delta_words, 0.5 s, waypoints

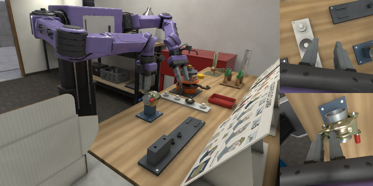R 36 319 823, 0 100 0, 67 0 -74, 17. L 233 299 910, 26 81 -53, -89 0 -45, 36. Base. Camera 460, 1 39 92, 100 -4 0

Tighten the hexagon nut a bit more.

R right 0 cw 30 close 17 L right 0 B500500500
